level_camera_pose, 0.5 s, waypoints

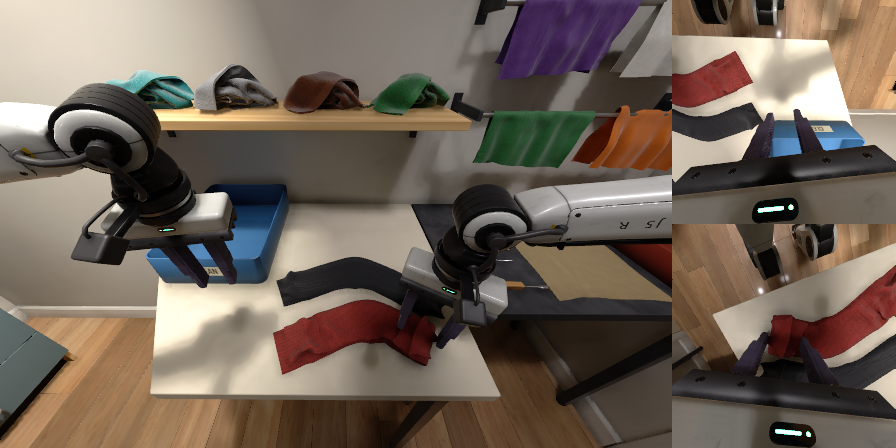R 158 407 208, -4 100 2, -88 -4 48, 60. L -207 311 251, -3 99 16, -99 0 -16, 36. Base. Head 0 38. Camera 452, 0 61 79, 100 0 0
R540602302496600502412496548060 L448578313497599516401500484036 B500500500 E500500

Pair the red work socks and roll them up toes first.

R540608302496600502412495548060
